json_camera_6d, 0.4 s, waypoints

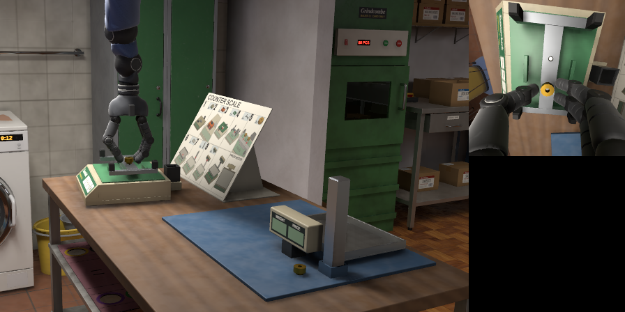R -304 -1 1732, -3 98 21, 93 -5 37, 28, tips 0 -26 176, 15 25 178, -15 24 178. Base. Camera 493, 3 -98 -21
{"arm": {"position": [-0.304, -0.001, 1.732], "rotation": [-0.374, -0.206, 0.904, 0.927, -0.047, 0.373], "gripper": 0.028, "thumb": [0.000, -0.026, 0.176], "index": [0.015, 0.025, 0.178], "middle": [-0.015, 0.024, 0.178]}, "base": [0.000, 0.000, 0.000]}

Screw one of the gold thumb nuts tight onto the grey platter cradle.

{"arm": {"position": [-0.307, -0.002, 1.733], "rotation": [-0.161, -0.214, 0.964, 0.986, 0.002, 0.166], "gripper": 0.015, "thumb": [0.000, -0.019, 0.176], "index": [0.015, 0.016, 0.178], "middle": [-0.015, 0.016, 0.178]}, "base": [0.000, 0.001, 0.000]}
